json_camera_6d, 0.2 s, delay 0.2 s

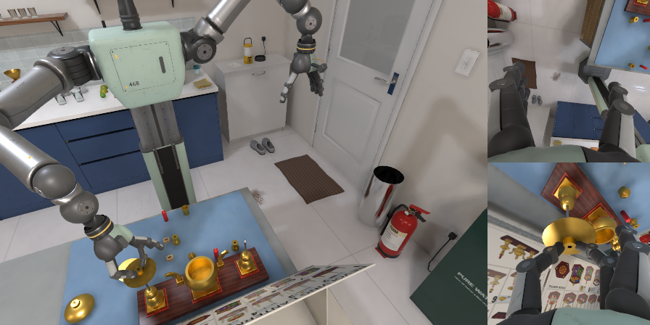R -295 292 697, 37 81 46, 39 -58 71, 15, tips 0 -16 144, 23 78 145, 0 17 146, -23 78 145. L 206 -247 914, 3 78 63, -89 30 -33, 126, tips 0 76 145, 23 -74 147, 0 -74 147, -23 -74 147. Base. Camera 906, -3 -78 -63
{"right": {"position": [-0.295, 0.292, 0.697], "rotation": [-0.840, 0.089, 0.535, 0.391, -0.583, 0.712], "gripper": 0.015, "thumb": [0.000, -0.016, 0.144], "index": [0.023, 0.078, 0.145], "middle": [0.000, 0.017, 0.146], "ring": [-0.023, 0.078, 0.145]}, "left": {"position": [0.206, -0.247, 0.914], "rotation": [0.447, 0.552, -0.704, -0.894, 0.303, -0.330], "gripper": 0.126, "thumb": [0.000, 0.076, 0.145], "index": [0.023, -0.074, 0.147], "middle": [0.000, -0.074, 0.147], "ring": [-0.023, -0.074, 0.147]}, "base": [0.000, 0.000, 0.000]}

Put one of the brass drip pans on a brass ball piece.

{"right": {"position": [-0.295, 0.303, 0.703], "rotation": [-0.849, 0.065, 0.525, 0.391, -0.591, 0.706], "gripper": 0.001, "thumb": [0.000, 0.003, 0.136], "index": [0.023, 0.078, 0.145], "middle": [0.000, -0.012, 0.131], "ring": [-0.023, 0.078, 0.145]}, "left": {"position": [0.206, -0.247, 0.914], "rotation": [0.447, 0.552, -0.704, -0.894, 0.303, -0.330], "gripper": 0.126, "thumb": [0.000, 0.076, 0.145], "index": [0.023, -0.074, 0.147], "middle": [0.000, -0.074, 0.147], "ring": [-0.023, -0.074, 0.147]}, "base": [0.000, 0.000, 0.000]}
